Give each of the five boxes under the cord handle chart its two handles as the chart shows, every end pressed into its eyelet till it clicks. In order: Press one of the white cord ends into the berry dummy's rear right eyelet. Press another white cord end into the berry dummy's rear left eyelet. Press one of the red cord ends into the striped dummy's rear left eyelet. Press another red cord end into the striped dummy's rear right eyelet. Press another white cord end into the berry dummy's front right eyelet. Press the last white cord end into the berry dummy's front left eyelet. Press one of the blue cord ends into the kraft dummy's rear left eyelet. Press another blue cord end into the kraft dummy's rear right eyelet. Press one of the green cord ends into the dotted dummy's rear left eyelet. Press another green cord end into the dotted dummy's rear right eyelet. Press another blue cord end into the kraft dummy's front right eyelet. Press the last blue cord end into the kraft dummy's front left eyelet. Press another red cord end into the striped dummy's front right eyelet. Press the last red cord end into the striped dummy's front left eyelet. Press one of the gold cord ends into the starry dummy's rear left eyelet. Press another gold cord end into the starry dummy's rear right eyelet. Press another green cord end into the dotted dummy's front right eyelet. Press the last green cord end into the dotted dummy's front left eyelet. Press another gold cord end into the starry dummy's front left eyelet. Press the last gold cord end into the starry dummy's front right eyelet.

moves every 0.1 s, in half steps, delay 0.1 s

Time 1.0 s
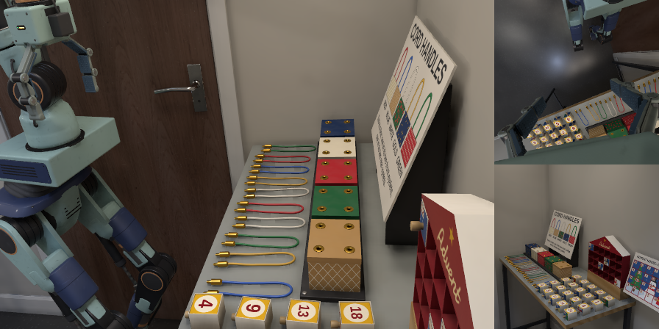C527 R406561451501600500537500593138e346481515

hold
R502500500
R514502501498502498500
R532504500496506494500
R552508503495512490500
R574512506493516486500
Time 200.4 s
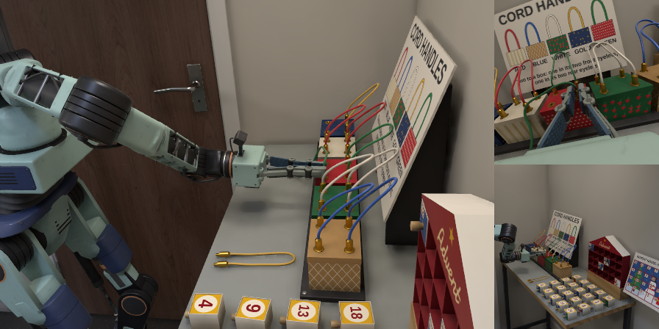C527 R525619467598507480480499402010e430557420

R500502498500500500510
hold
hold
R500502502
hold
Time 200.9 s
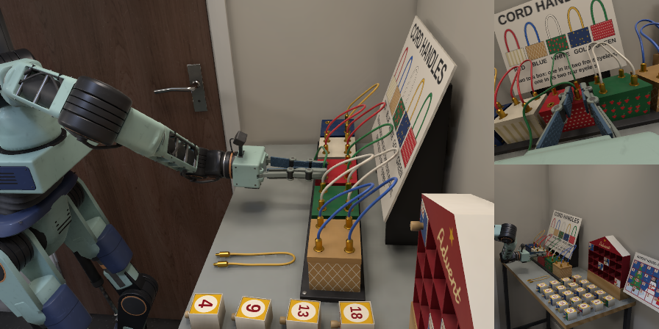C527 R525619467598507480480499402020e430557420

hold
hold
R484494503502500502500e500488500
R470486508505500510500e494472492
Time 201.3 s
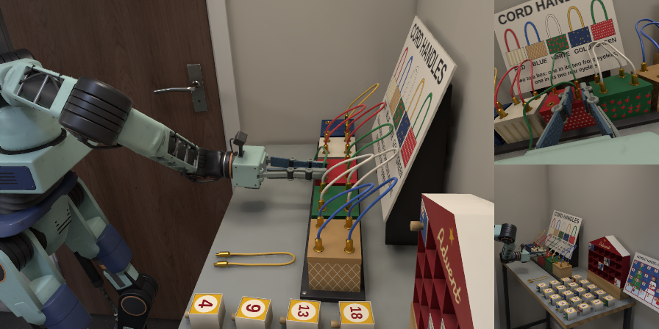C527 R523619467598508480480500402020e430556420

R469484512505502526500
R475484513508502542500
R477490523511502551500
R478490529511504555500
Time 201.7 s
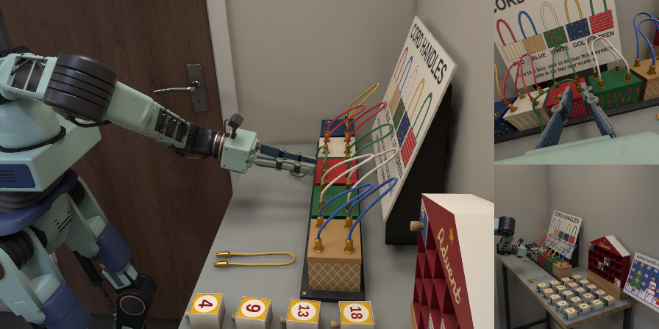C527 R518616470592534480478500402020e427541418

R484494537511506557500
R492498540513508557500
R496502544515512557500
R499504546517514555500
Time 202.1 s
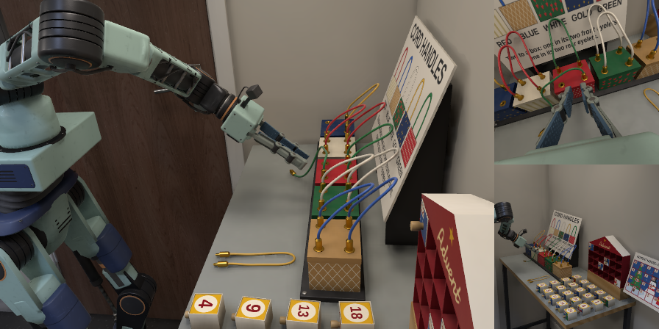C527 R516615478568570480472500404020e429523426

R499506548517518553500
R499506548519522551500e541512552
R499510552521526549500e545534548
R497514552522530545500e549546549
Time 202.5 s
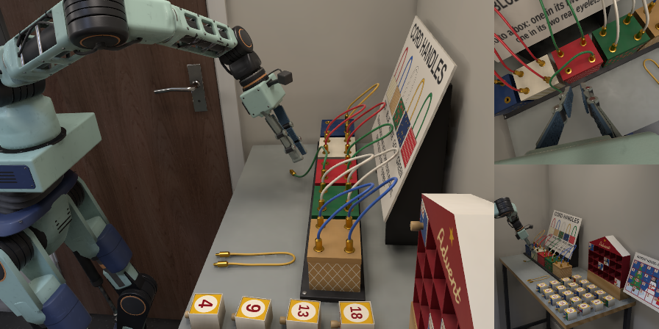C527 R516616489534593484457500410020e438524437

R497516554522534539500
R497522554522540535500
R497524552522546527500
R497526550519548521500
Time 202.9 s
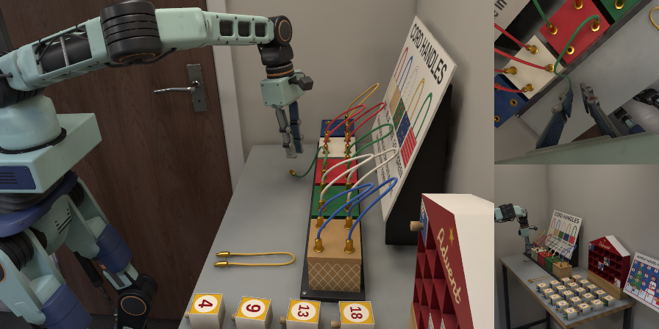C527 R515620501506600495432500426020e447534448

R497530548517552515500
R497532546513554509500
R496528536508546506500e509524512
R496522528504538502500e504518506
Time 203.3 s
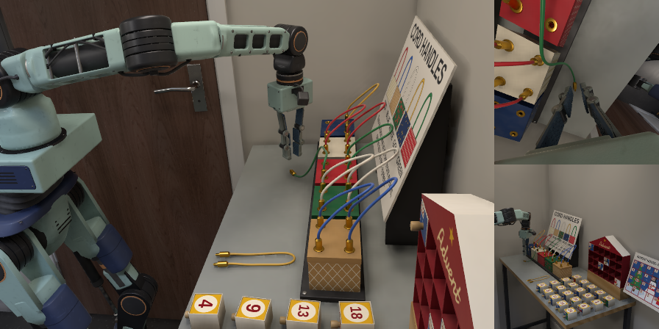C527 R515626511497600504410499456020e450540453

R499516518502528500500
R499510514502518500500
R498506508502510500500
R498504504500506500500
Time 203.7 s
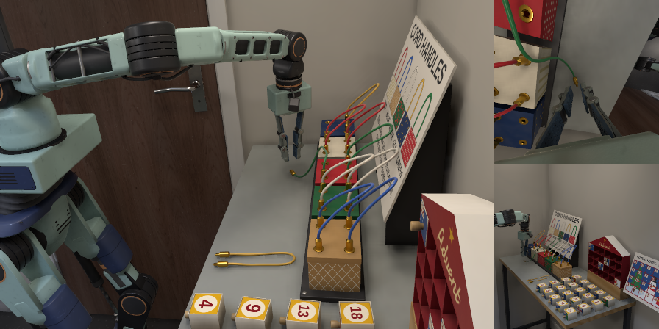C527 R514629514498600506404500471020e450542454

hold
hold
hold
R504510494
R505520488502498500500
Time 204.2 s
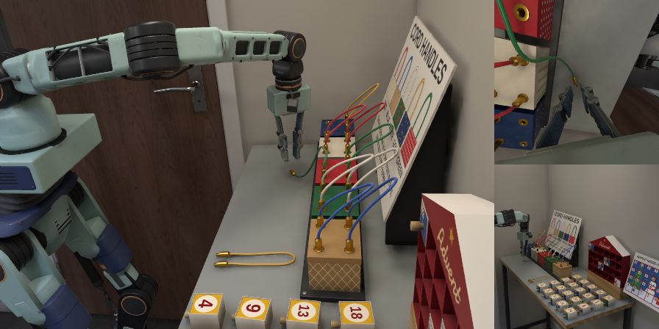C527 R514629514498600506404500472020e451542454

R507532482504498500500
R507536480504498500500
R505538488
R502532496
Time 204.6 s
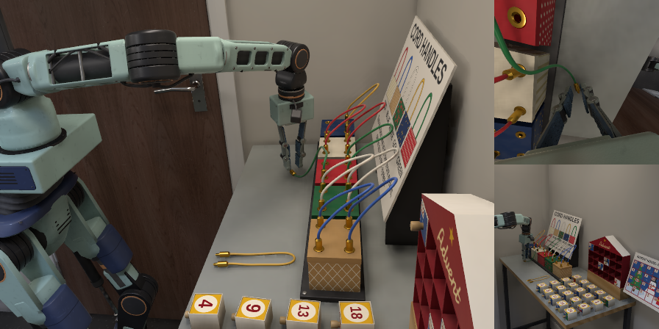C527 R516636510497600508404500471020e450547452

R500524500
R500516500
hold
R500504500500500500490
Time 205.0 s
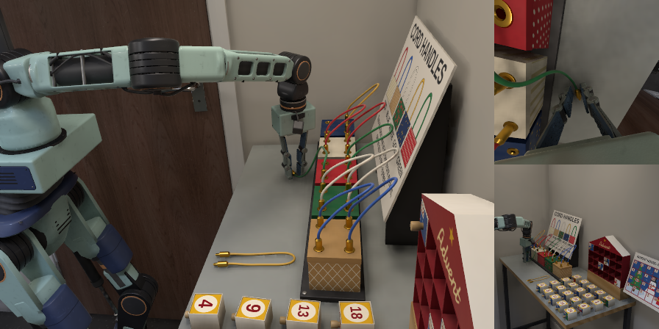C527 R516641510498600508404500471020e451548452

R500504500500500500490
R500504500500500500490
R498502500500500500488
hold
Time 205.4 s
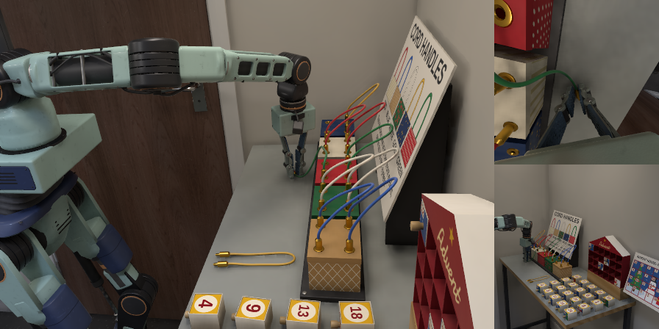C527 R516641510498600508404500471011e451548452

hold
hold
hold
R500486496500494500500
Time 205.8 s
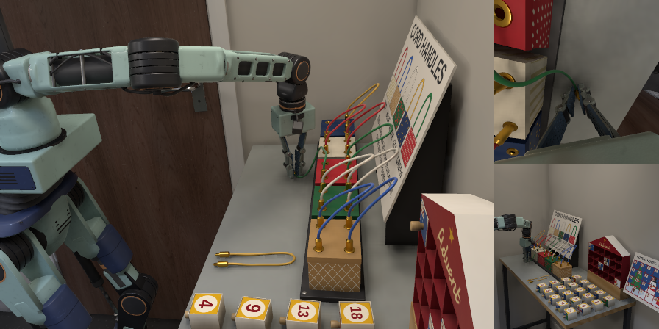C527 R516641510498600508404501471010e451548452

R500468492500488500500
R499448488500474496500
R499434486500460492500
R497424482497452486500e480458467
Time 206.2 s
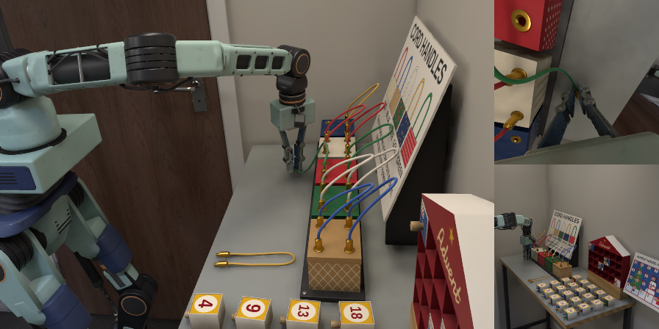C527 R516633508499600508410503457010e449542449

R497420480495452484500e474454463
R497418480493454480500e470448464
R497416480491454476500
R497414480488456473500
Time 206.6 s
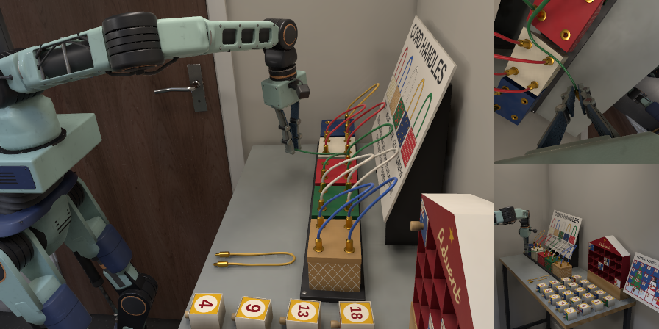C527 R515615504511599505431511428010e442531441

R497416478486460471500
R501420476484464467500e452440467
R506424472480468463500e450444467
R516434467480474459500e450450471
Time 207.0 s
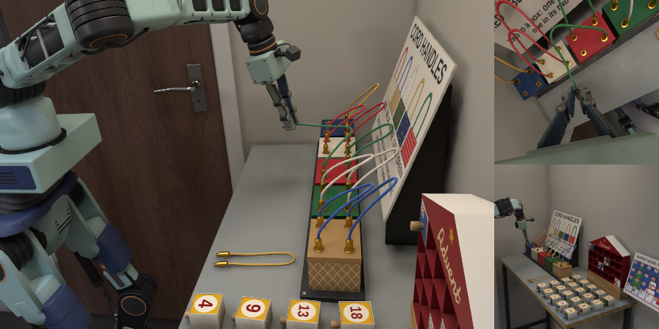C527 R515597499534594500459514410010e432518433

R526450463480478457500e455458476
R538474456478484455500e463474478
R544496456479488453500e479494481
R544518460479492451500e497518482
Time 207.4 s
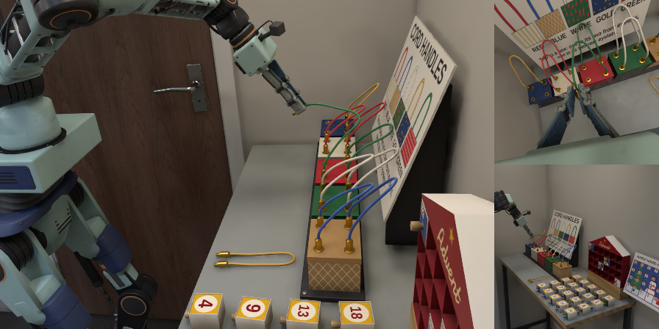C527 R521589490562578492477509403010e424512429

R538534466481496449500e515546481
R527548476483498449500e531578484
R515558487485500449500
R508562496487504447500
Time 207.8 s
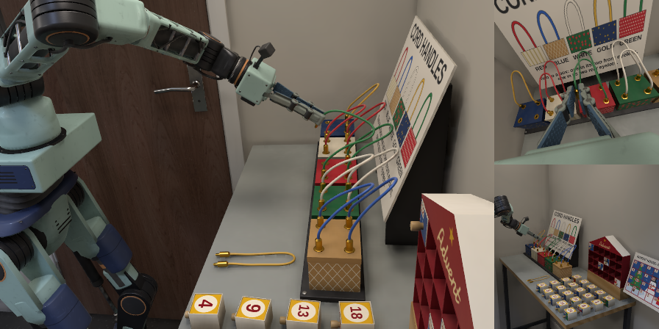C527 R528597483586548485482502402010e430527425

R502560502489504449500
R498554502489504455500
R496544500492504464500
R498536502497502478500
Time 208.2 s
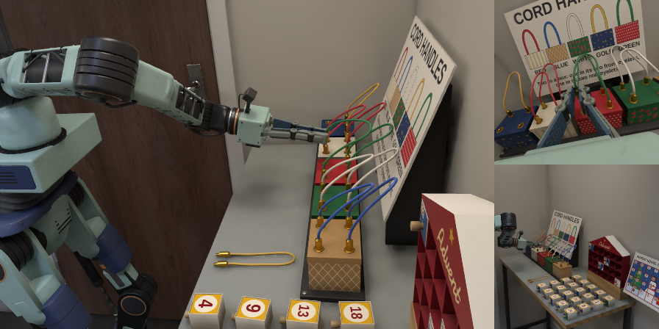C527 R528608483597514481481500402010e438549430

R500532502
R500522500
R500510498
hold
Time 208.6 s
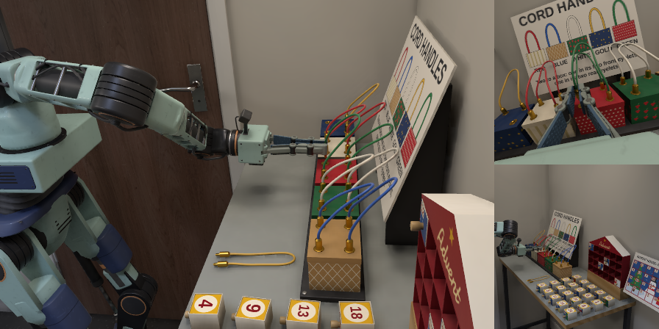C527 R528614484598507481480500402010e440555431

R500504500
R500502500
hold
hold
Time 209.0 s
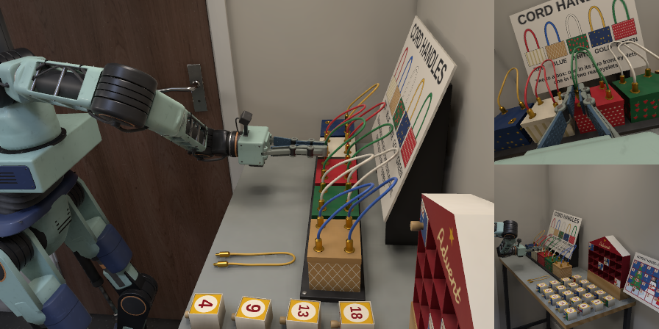C527 R528614484598508480480500402010e440555431

hold
hold
hold
hold
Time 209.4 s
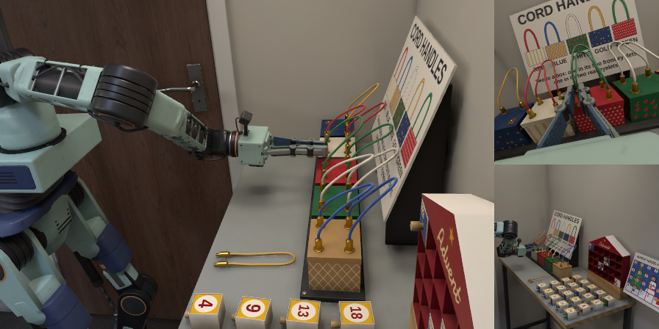C527 R528614484598508480480500402010e440555431

R500502500
R500506500
R500512500
R500516500
R500518500
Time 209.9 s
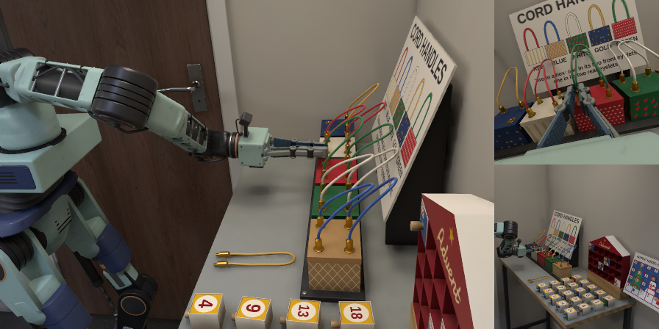C527 R528616484598508481480500402010e440557432

R500518500
R500518500
R500518500
R500518500
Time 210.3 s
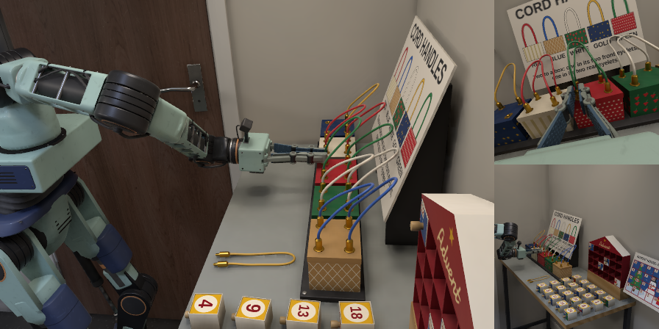C527 R528619484598506481480500402010e440559432

R500522500
R500524500
hold
R502522498500500506500
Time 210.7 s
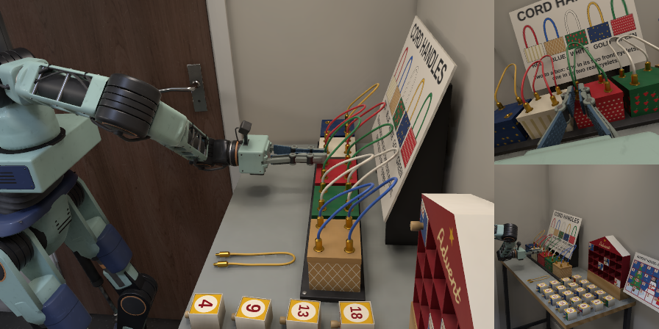C527 R528619484598505480480500402010e440560433

hold
hold
R502514500
R502506500
R500500498
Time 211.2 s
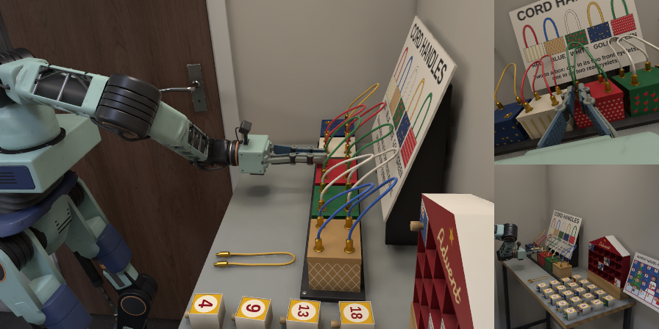C527 R528619484598506480480500402010e440560432

R500496498
hold
hold
R500498500
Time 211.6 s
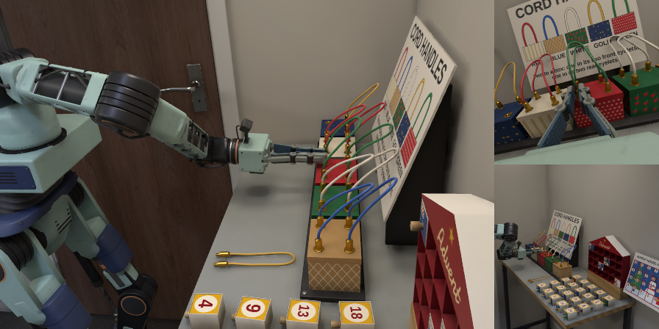C527 R528619484598507481481500402010e440559432

R500502500500502500510
hold
hold
hold
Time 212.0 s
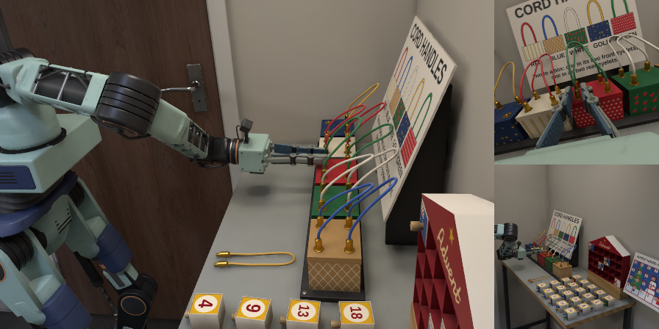C527 R528619484598507480480499402021e440559432

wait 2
R482492503502500502500
R462484502502502508500
R441480491503508522500
R431484478504514538500
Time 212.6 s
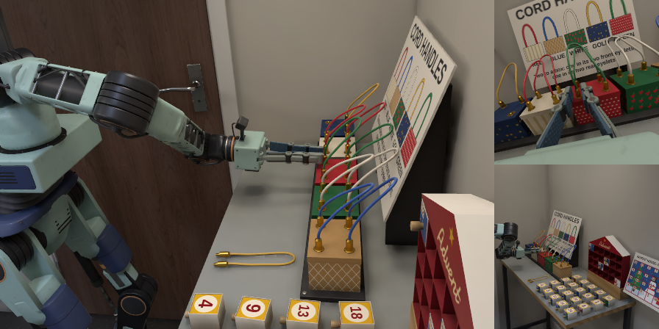C527 R522617484597512479478500402021e438555429

R432490460503516548500e468430466
R433498446499518552500e464426466
R434504435497518554500e458430466
R436506433495514556500e450434463
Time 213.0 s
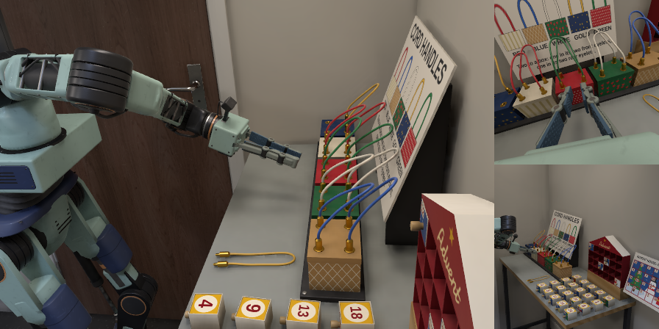C527 R507616475583545468468492406021e430540421

R436506429497508556500e438430461
R434506430501502556500e426430458
R434508426507496558500e411436455
R436510427513490555500e406450457
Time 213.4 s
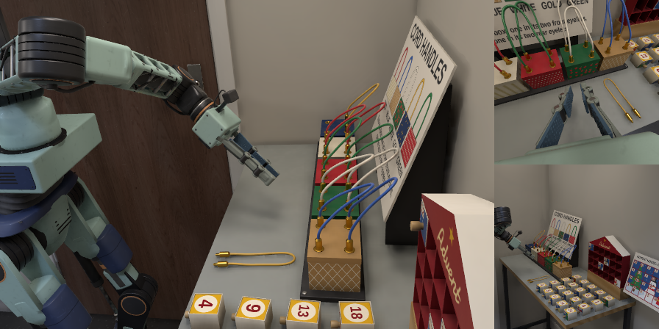C527 R493617460557574464471478407021e415526412

R438514429519488553500e408468459
R442520433523486549500e418490462
R448526437527488547500e440512469
R453532439527490547500e462534472
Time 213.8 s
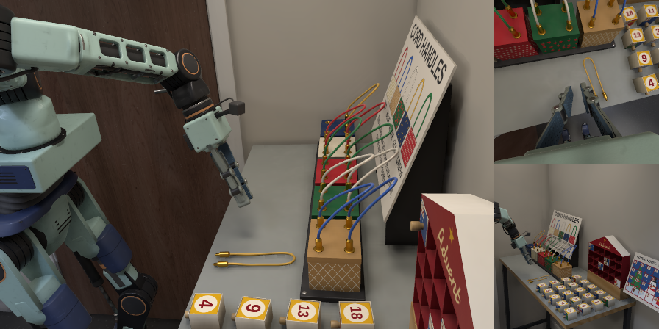C527 R480620445527594481487484402021e397523404

R461532450524492541500
R468532462520494533500
R476524471511496523500
R483516481507498516500
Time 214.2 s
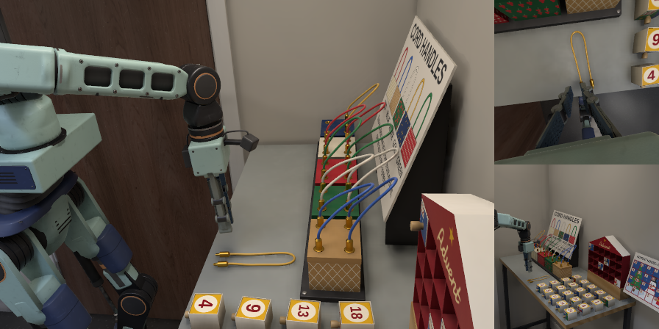C527 R472627435501600499495499400021e395531401

R489510489503498510500
R494506494500500506500
R498502498500500504500
R500500498
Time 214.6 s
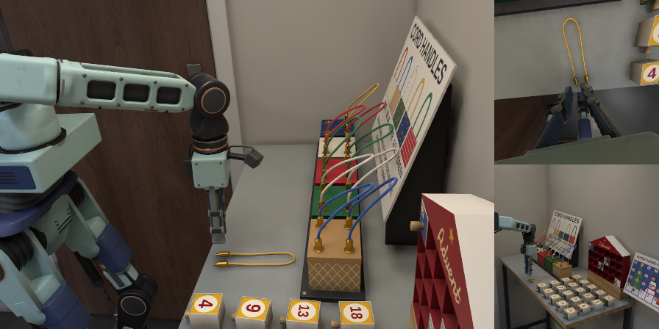C527 R470629432494600501496501400021e396532401

hold
hold
hold
R506512502498502500500
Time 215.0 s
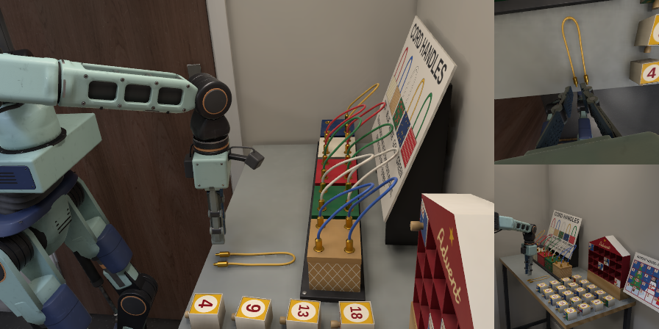C527 R470629432493600501496501400021e396532401

R512522501498504500500
R518534501500504500500
R516538499500506500500
R510538501e516528501
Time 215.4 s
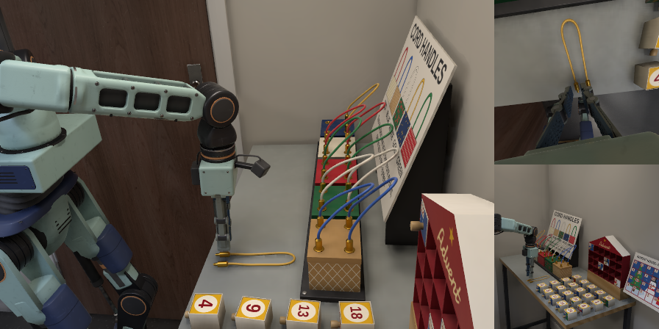C527 R473635432493600501492500400021e401536402

R504534502
R500524500
R500514500
R500506500
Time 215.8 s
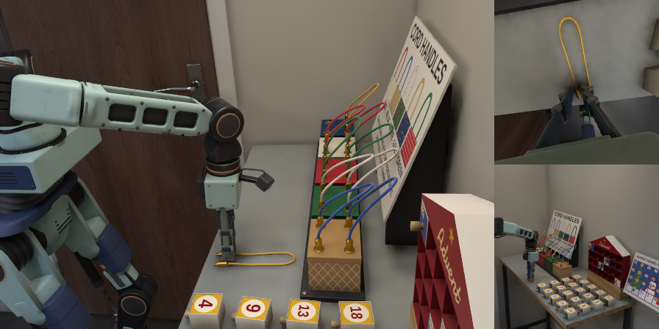C527 R473641432493600500492500400021e402540402

hold
hold
R500504500500502500490
R500504500500502500490
R500502500500500500490
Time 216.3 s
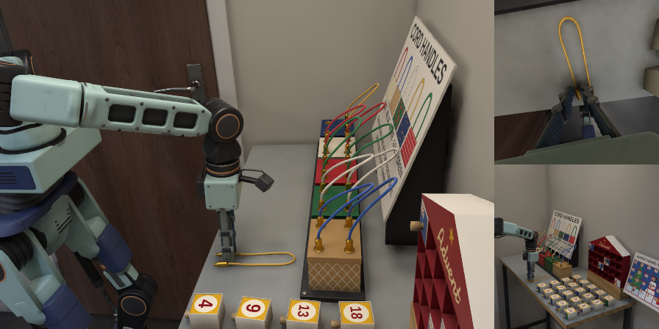C527 R473641432493600500491500400015e402540402

R500502502500498500488
hold
hold
hold
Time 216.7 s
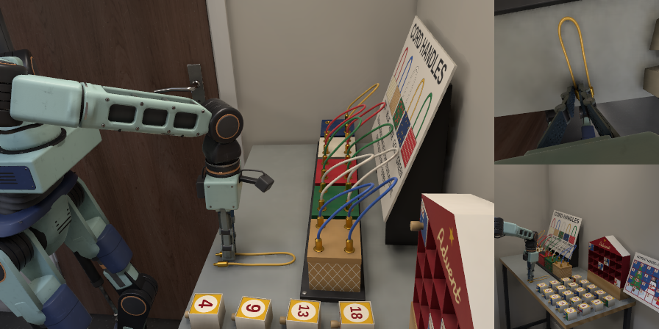C527 R473641432494600500492499400010e402540402

hold
R502484506500500498500
R507464514502500494500
R511436521501500486500e474468495
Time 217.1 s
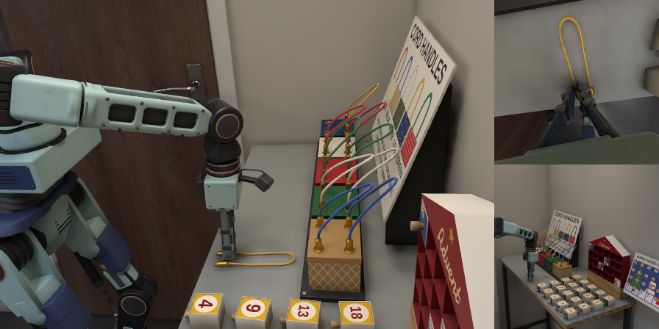C527 R474639433495600500492500400010e401537402

R516416529503500478500e458460492
R520406539504500472500e452458493
R523406549506500470500e454458497
R524420565508498469500e466466500
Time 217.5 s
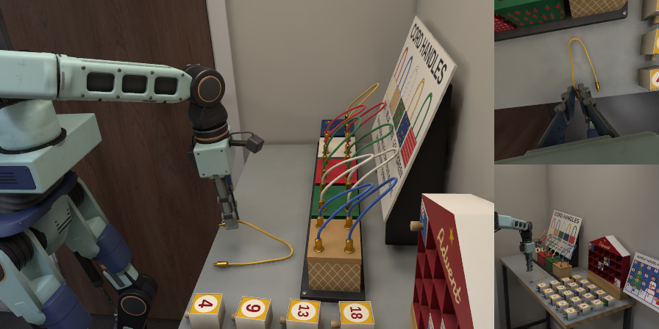C527 R478621441513599502492503400010e392528401

R527438583508496469500e484476503
R527462595506496470500e504486506
R526480603506498470500e519494509
R526490605504498470500e535500512
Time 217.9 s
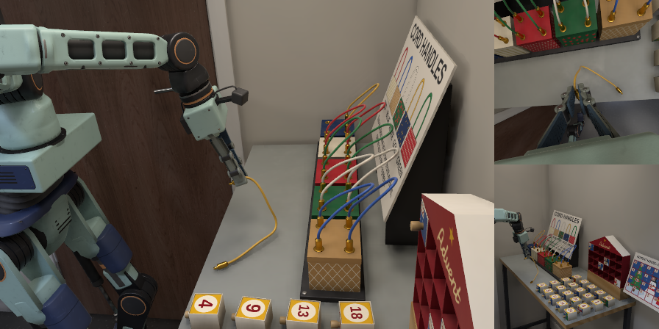C527 R484609459535593507496509400010e392524402

R526494607504496470500e547508513
R526496609504496468500e559516519
R526494607502496468500e571528524
R526494607500498470500e586540531
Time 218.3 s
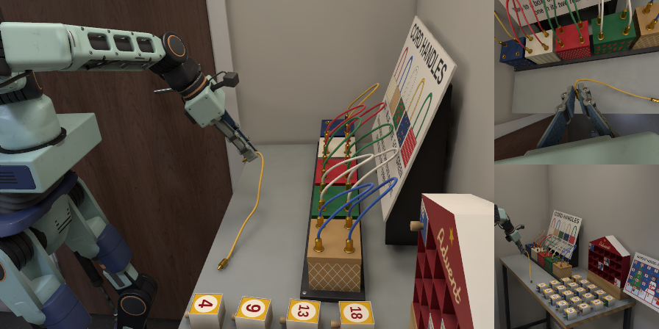C527 R489608483555583509500511401010e405527407

R526496605500500470500e597544547
R526496609498500468500e605546560
R526494609498500468500e606546576
R526494609498502470500e605544592
